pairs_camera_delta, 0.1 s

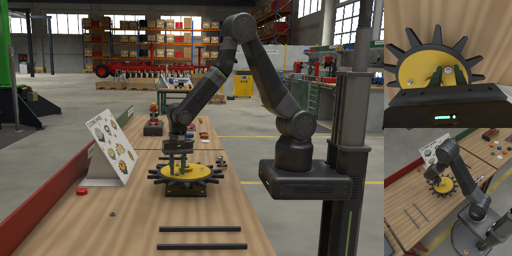R -55 165 1285, -1 98 20, -96 4 -27, 30. Base. Camera 510, 1 -98 -19

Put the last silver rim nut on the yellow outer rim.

position x=+0 y=-3 z=+0 rotation rx=-0.1 ry=+0.0 rz=+0.0 | base forward=+0 left=+0 turn_left=+0.0
